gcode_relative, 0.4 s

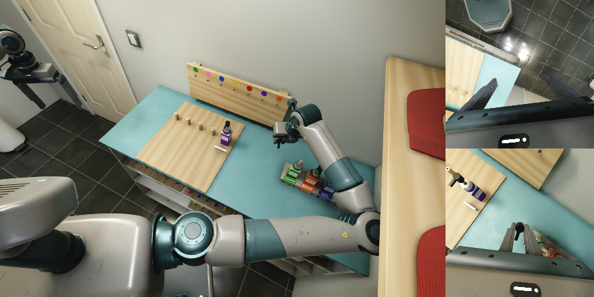R 455 -604 214, 35 -4 -94, -10 -99 0, 23. L 640 288 307, 0 0 -100, 0 100 0, 128. Base. Camera -26 -279 894, 56 -9 -82, -11 -99 4

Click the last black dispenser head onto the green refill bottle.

T1 G91 G1 X-58.6 Y-61.5 Z-16.7 A-0.3 B-2.2 C-10.5 S0.0
